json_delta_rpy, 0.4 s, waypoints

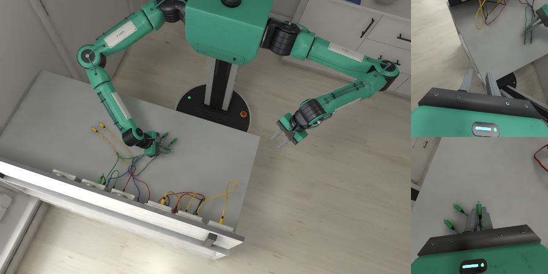R 560 -111 49, -20 61 -77, 95 30 0, 12. L 475 343 322, 27 -29 -92, -57 -82 9, 31. Base. Camera 1031 149 1468, -39 -7 -92, -30 95 6

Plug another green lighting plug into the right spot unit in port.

{"right": {"position": {"x": -9.2, "y": -88.6, "z": 73.2}, "rotation": {"roll": 0.1, "pitch": 0.4, "yaw": -27.1}, "grip": 0.00}, "left": {"position": {"x": -0.8, "y": -0.9, "z": 0.6}, "rotation": {"roll": 0.1, "pitch": 0.0, "yaw": 0.0}}, "base": {"forward": 0.2, "left": 0.0, "turn_left": 0.0}}
